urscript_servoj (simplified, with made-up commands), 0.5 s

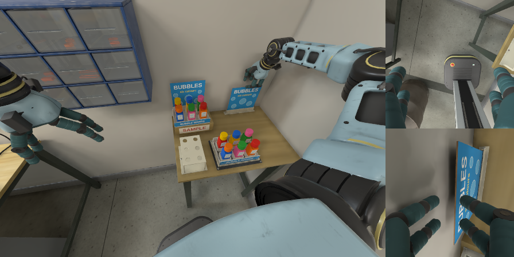R joints -37 114 21 68 -67 53 4, 554 -604 213, 45 -13 -88, -85 25 -47, 26, tips 19 -21 132, 19 21 131, -19 22 131, -19 -21 131. L joints 119 44 -94 105 -66 100 -27, 422 153 316, 0 0 -100, 0 -100 0, 112, tips 19 66 131, 19 -66 131, -19 -66 131, -19 66 131. Torso joints 660. Base. Camera 123 -37 577, 58 -30 -76, -46 -89 0
right: servoj([-0.6511, 1.9836, 0.3654, 1.1797, -1.1757, 0.9175, 0.0760])
right: rq_move(195)
right: set_thumb([0.019, -0.021, 0.132])
right: set_index([0.019, 0.021, 0.131])
right: set_middle([-0.019, 0.022, 0.131])
right: set_ring([-0.019, -0.021, 0.131])
left: servoj([2.0743, 0.7673, -1.6329, 1.8349, -1.1438, 1.7517, -0.4753])
left: rq_move(0)
left: set_thumb([0.019, 0.066, 0.131])
left: set_index([0.019, -0.066, 0.131])
left: set_middle([-0.019, -0.066, 0.131])
left: set_ring([-0.019, 0.066, 0.131])
set_torso([0.660])
set_base([0.000, 0.000, 0.0000])

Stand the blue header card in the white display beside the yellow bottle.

right: servoj([-0.7310, 1.9849, 0.3571, 1.1862, -1.1679, 0.8312, 0.1046])
right: rq_move(224)
right: set_thumb([0.019, -0.014, 0.130])
right: set_index([0.019, 0.013, 0.129])
right: set_middle([-0.019, 0.013, 0.129])
right: set_ring([-0.019, -0.013, 0.129])
set_base([0.000, 0.000, 0.0002])
